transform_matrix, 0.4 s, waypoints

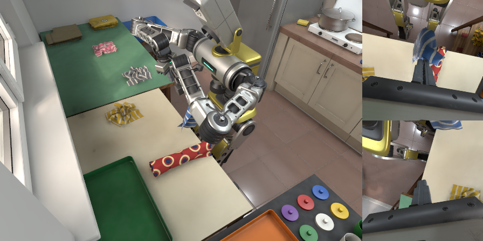R 237 -126 243, -22 0 -98, 86 48 -19, 0. L 242 69 246, -22 0 -98, 1 100 0, 3. Base. Camera 645 728 919, -33 -61 -72, -88 47 0
right matrix: -0.470 0.855 -0.217 0.237 0.876 0.482 0.003 -0.126 0.107 -0.189 -0.976 0.243; gripper: 0.000
left matrix: -0.975 0.009 -0.222 0.242 0.008 1.000 0.004 0.069 0.222 0.002 -0.975 0.246; gripper: 0.003
base: 0.000 0.000 0.000

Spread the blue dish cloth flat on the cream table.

right matrix: -0.496 0.835 -0.239 0.235 0.860 0.511 0.000 -0.125 0.122 -0.206 -0.971 0.246
left matrix: -0.969 -0.012 -0.245 0.238 -0.013 1.000 0.004 0.069 0.245 0.007 -0.970 0.250; gripper: 0.005
